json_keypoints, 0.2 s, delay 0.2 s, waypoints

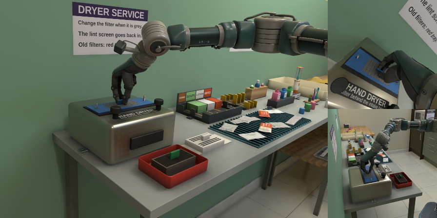R 673 -377 137, 3 0 -100, 84 -54 2, 5, tips 15 36 124, 24 56 125, 6 56 126, -10 43 56, -22 42 51. Base. Camera 404 398 372, 17 -94 -30, -98 -20 8
{"arm": {"points": [669.6, -377.4, 257.2, 662.6, -370.5, 137.0, 683.3, -383.9, 137.5], "thumb": [14.7, 36.2, 124.4], "index": [23.7, 56.2, 125.3], "middle": [5.9, 55.6, 125.6], "ring": [-10.1, 43.2, 55.8], "little": [-21.8, 41.7, 50.6]}, "base": [0.0, 0.0, 0.000]}

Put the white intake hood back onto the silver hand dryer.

{"arm": {"points": [669.4, -377.2, 277.2, 654.6, -365.1, 156.7, 691.4, -389.3, 157.8], "thumb": [14.6, 26.1, 124.3], "index": [23.8, 67.1, 125.4], "middle": [5.9, 66.9, 125.6], "ring": [-10.0, 42.2, 58.8], "little": [-21.8, 40.8, 53.6]}, "base": [1.1, 0.1, 0.000]}
